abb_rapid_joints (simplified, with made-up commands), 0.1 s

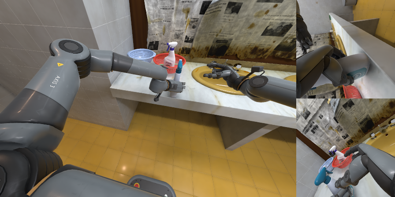R joints 79 90 -84 114 139 6 43, 659 -186 225, 30 93 -20, 95 -31 1, 55, tips 17 -2 124, 28 95 125, 6 43 75, -13 40 67. L joints 97 44 -102 88 -153 15 -164, 682 -42 68, 85 -1 -53, 2 100 0, 48, tips 17 -12 124, 26 -76 125, 6 -76 125, -15 -75 121. Torso joints 566. Camera 128 18 502, 68 16 -72, 23 -97 0
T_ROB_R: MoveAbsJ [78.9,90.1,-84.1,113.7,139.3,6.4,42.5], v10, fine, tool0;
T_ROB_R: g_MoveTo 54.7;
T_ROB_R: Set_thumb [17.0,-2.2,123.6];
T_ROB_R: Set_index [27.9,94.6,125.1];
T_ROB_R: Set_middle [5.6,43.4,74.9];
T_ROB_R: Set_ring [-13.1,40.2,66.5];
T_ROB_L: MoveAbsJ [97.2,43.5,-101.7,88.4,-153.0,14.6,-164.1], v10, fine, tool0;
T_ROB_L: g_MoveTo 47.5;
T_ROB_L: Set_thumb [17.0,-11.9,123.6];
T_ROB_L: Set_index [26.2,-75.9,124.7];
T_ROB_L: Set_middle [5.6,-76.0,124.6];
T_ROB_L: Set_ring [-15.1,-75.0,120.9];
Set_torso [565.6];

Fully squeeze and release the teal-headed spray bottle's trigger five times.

T_ROB_R: MoveAbsJ [77.0,90.6,-81.9,113.9,137.6,5.7,43.9], v100, fine, tool0;
T_ROB_R: g_MoveTo 54.8;
T_ROB_R: Set_thumb [17.2,-1.9,123.6];
T_ROB_R: Set_index [28.1,94.6,125.1];
T_ROB_R: Set_middle [5.6,43.5,74.4];
T_ROB_R: Set_ring [-13.2,40.3,66.1];
T_ROB_L: MoveAbsJ [97.1,43.3,-101.5,88.4,-152.8,15.8,-163.9], v10, fine, tool0;
T_ROB_L: g_MoveTo 47.3;
T_ROB_L: Set_thumb [16.9,-11.0,123.6];
T_ROB_L: Set_index [26.2,-76.5,125.2];
T_ROB_L: Set_middle [5.6,-76.1,124.6];
